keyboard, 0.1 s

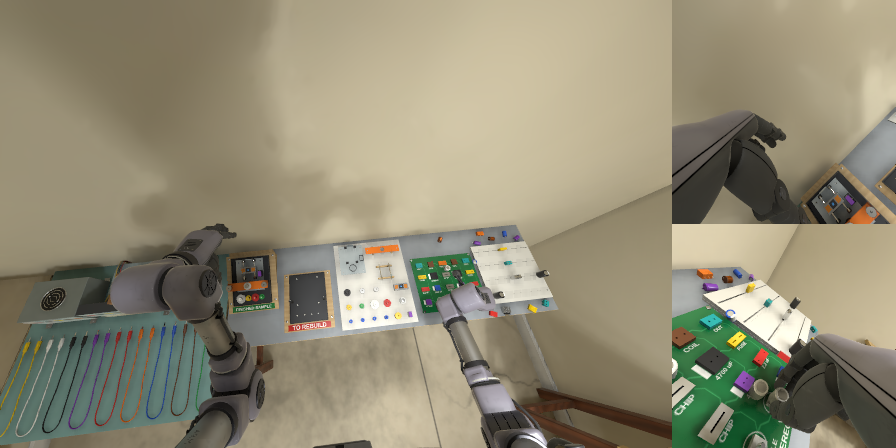R 508 890 121, 4 100 1, 99 -4 11, 12, tips 15 33 124, 22 61 126, 5 59 124, -12 43 56, -28 40 51. L -290 557 178, -7 100 6, -5 5 -100, 96, tips 15 12 123, 26 -105 124, 5 -106 125, -16 -106 122, -40 -102 103. Base. Head -6 64. Camera 930, 0 90 43, 100 0 0

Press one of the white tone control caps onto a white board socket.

R> x12 index 0 -2 0
